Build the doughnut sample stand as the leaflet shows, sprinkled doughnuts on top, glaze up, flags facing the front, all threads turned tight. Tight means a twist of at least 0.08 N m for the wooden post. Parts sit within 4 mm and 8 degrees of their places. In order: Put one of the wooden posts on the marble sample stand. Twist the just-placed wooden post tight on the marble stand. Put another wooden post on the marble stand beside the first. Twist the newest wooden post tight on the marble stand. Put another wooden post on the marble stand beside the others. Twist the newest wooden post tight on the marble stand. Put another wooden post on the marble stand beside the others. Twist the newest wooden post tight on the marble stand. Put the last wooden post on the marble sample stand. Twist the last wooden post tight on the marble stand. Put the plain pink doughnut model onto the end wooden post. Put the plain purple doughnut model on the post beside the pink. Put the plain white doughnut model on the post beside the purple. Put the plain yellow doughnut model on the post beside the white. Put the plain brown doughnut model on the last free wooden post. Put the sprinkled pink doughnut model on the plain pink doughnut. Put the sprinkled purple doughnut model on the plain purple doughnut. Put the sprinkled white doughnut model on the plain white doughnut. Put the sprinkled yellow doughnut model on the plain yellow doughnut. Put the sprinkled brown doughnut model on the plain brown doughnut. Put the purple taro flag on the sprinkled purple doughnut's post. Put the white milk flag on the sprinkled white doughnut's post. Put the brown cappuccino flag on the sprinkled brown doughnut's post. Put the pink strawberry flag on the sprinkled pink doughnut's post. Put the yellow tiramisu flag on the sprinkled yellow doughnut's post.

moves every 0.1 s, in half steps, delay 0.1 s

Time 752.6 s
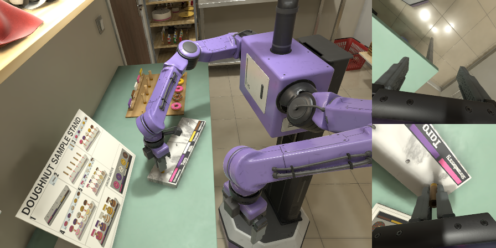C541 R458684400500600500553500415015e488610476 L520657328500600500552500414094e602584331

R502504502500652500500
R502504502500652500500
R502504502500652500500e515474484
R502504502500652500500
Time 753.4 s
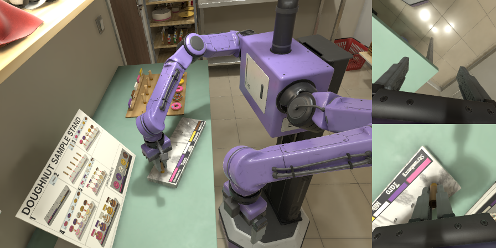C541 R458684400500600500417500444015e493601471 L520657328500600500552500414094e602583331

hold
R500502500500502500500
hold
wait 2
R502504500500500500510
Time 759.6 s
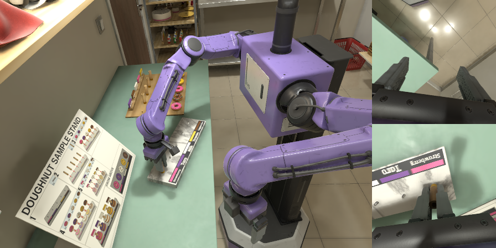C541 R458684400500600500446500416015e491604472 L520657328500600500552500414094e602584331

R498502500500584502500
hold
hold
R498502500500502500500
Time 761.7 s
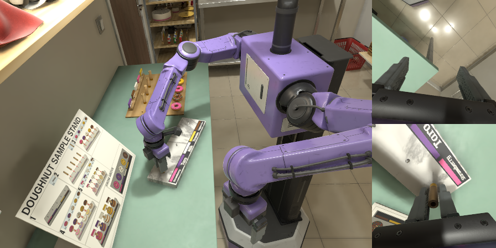C541 R458684400500600500571500430023e488611476 L520657328500600500552500414094e602584331

R500500500500346502500
R500500500500348500500e495530505
R500500500500346500500
R500500502500348500500e494532510
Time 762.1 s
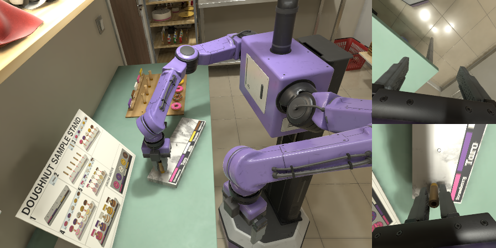C541 R458684400500600500600500506023e487615477 L520657328500600500552500414094e602584331

R500500500500346500500
R500500500500348500500e499532506
R500500500500346500500
R500500500500348502500
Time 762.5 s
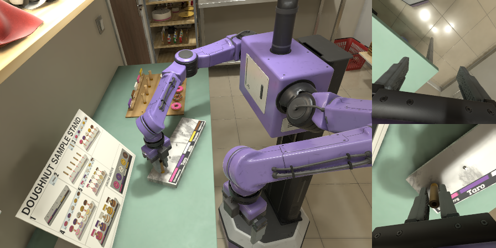C541 R458684400500600500562500578023e487620478 L520657328500600500552500414094e602584331

R500500500500346502500e500526502
R500500500500354500500
R500500502500394500500
R500500500500440500500
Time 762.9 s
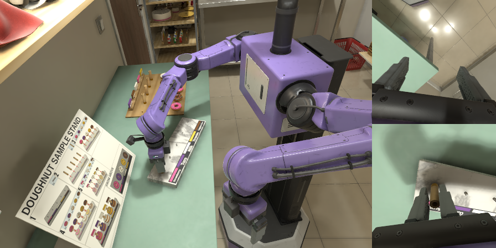C541 R458684400500600500484500599023e487624478 L520657328500600500552500414094e602584331

hold
R500500500500494500487
hold
hold
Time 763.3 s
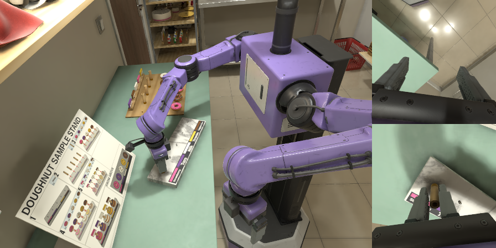C541 R458684400500600500459499591015e487625478 L520657328500600500552500414094e602584331

hold
R500500500500508500494
R502500500498546500500e498500500
R502500500500592500500
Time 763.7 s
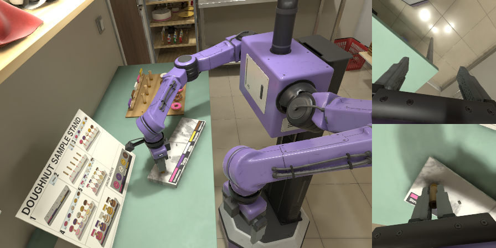C541 R458684400500600500460500592015e487625478 L520657328500600500552500414094e602584331

R502500500500628500500
R502500500500646500500e499476496
R502500500500650500500
R502500500500652500500e500478498
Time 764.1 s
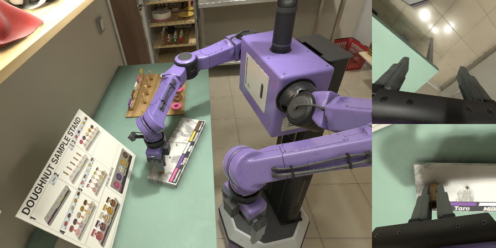C541 R458684400500600500525500597015e486623478 L520657328500600500552500414094e602583331

R502500498500654500500
R502500498500654500500e503478497
R502500498500654500500
R502500498500654500500
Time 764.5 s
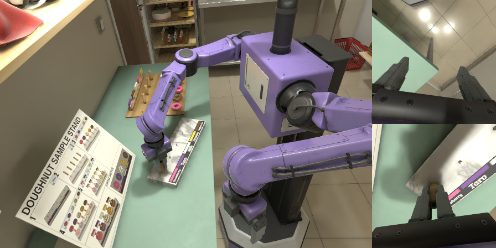C541 R458684400500600500589500546015e487619478 L520657328500600500552500414094e602584331

R500500498500652500500e505474497
R500500498500652500500
R500500498500652500500
R500500498500654500500e508472492
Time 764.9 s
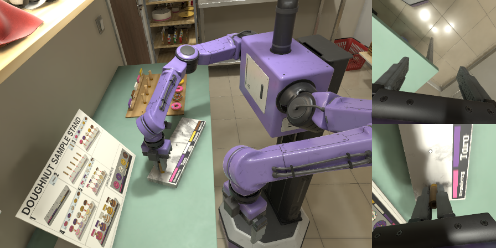C541 R458684400500600500594500466015e487615477 L520657328500600500552500414094e602584331

R500500498500654500500
R500500498500654500500
R500502498500654500500e513470487
R500502498500654500500
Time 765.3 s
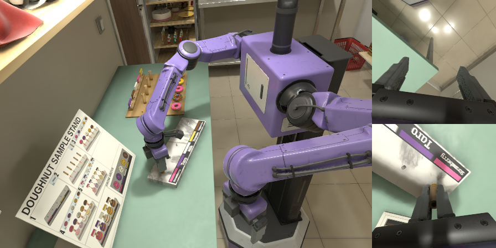C541 R458684400500600500537500407015e489610475 L520657328500600500552500414094e602584331

R500502498500654500500e513476485
R500502498500654500500
R500502500500652500500e515474486
R500502500500644502500
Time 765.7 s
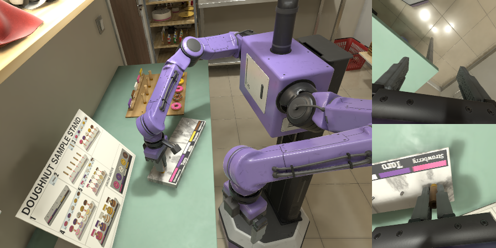C541 R458685400500600500455500411015e491605473 L520657328500600500552500414094e602584331

R500502500500606502500
R500500500500562502500
hold
hold
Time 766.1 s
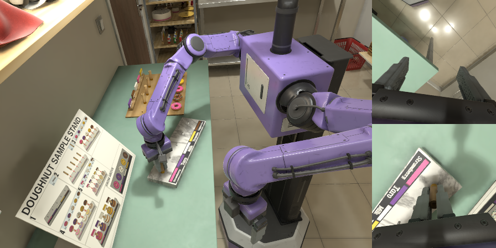C541 R458685400500600500415500448015e493602471 L520657328500600500552500414094e602584331

hold
R500500500500500500500
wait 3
R500500500500500500510
R500500500500500500508
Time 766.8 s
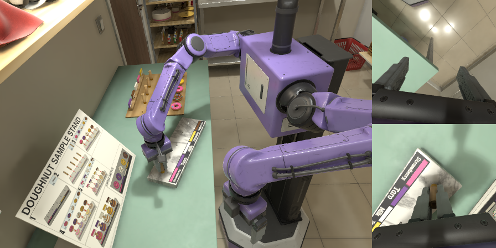C541 R458685400500600500414500449015e493601470 L520657328500600500552500414094e602584331

hold
hold
R500500500500474500500e493510506
R500500500500430500500
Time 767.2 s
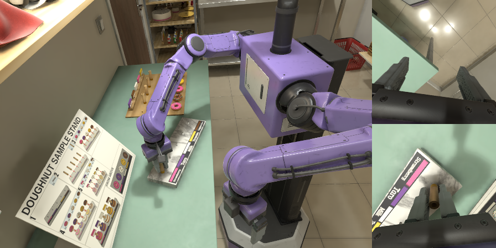C541 R458685400500600500414500449023e493601470 L520657328500600500552500414094e602584331

R500500500500386500500
R498500500500360500500e482528520
R500500502500350500500
R498500502500348500500
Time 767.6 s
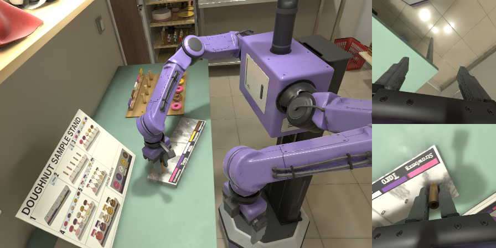C541 R458685399500600500447500415023e492604472 L520657328500600500552500414094e602584331

R500500500500348500500e487528515
R500502500500348500500
R500500500500348500500e489530513
R500500500500346502500
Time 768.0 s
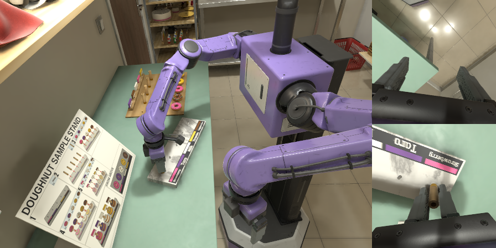C541 R458685400500600500527500404023e489609475 L520657328500600500552500414094e602584331

R498500500500346502500e490530512
R500500500500346502500
R500500500500348500500e492536510
R500500502500348500500
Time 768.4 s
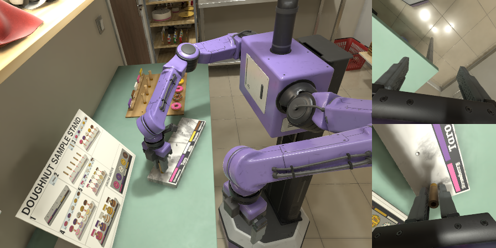C541 R458685400500600500590500456023e487613477 L520657328500600500552500414094e602584331

R498500502500348500500
R500500502500346502500e497528505 Le502500500
R500500500500346502500
R502500500500346502500e498532502 Le500498500
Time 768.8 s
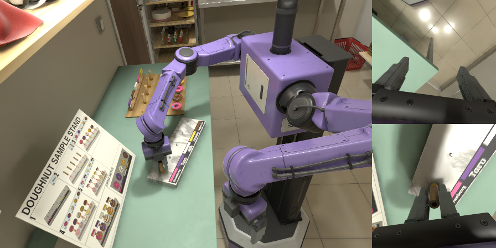C541 R458685400500600500593500536023e487618478 L520657328500600500552500414094e602584331

R500500500500348500500
R500500500500348500500
R498500500500348500500e501524504
R500500500500346502500
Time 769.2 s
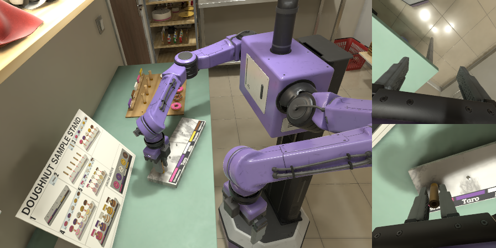C541 R458685400500600500535500594023e486622478 L520657328500600500552500414094e602584331

R500500500500372502500e502528500
R500500500500416502500
R500502502500460500500
hold
